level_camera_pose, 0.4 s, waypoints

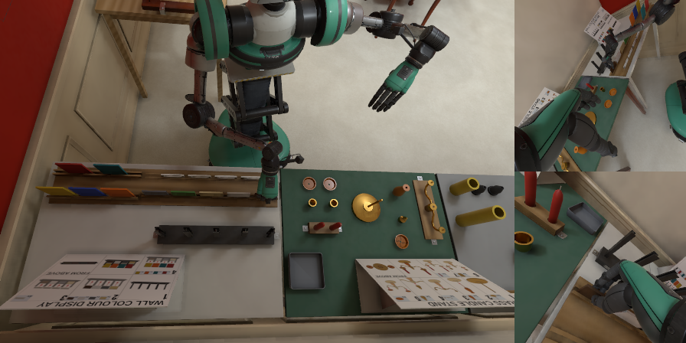R 155 1047 295, -1 100 0, 0 0 -100, 4, tips 15 34 125, 24 53 126, 6 53 126, -10 40 66, -21 39 60. L 518 775 596, -1 100 0, 63 1 77, 90, tips 15 6 125, 21 -99 125, 4 -99 125, -12 -100 122, -28 -100 105. Base. Camera 1083, 10 93 35, 99 -10 0
R539762324499600500500500400004t500500500i500500500m500500500r500500500l500500500 L629694399499600500563501577090t500500500i500500500m500500500r500500500l500500500 B500500500

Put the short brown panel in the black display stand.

R539759324499600500500500400000t502518493i498493497m499492495r500500496l501500497
